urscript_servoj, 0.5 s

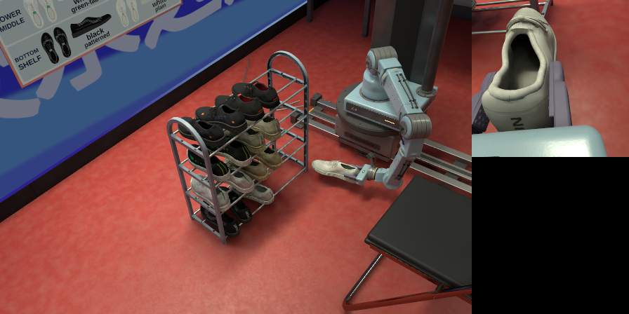R joints -48 95 -6 99 -73 84 -23, 349 54 109, 9 -99 -11, -99 -10 8, 54. Torso joints 11. Base. Camera 1738 741 1593, -51 -54 -67, -66 75 -10
servoj([-0.8371, 1.6527, -0.1056, 1.7216, -1.2681, 1.4581, -0.3984])
rq_move(64)
set_torso([0.011])
set_base([0.000, 0.000, 0.0000])

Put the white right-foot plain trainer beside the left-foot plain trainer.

servoj([-0.6865, 1.7096, -0.2802, 1.3036, -1.2871, 1.6407, -0.9690])
rq_move(93)
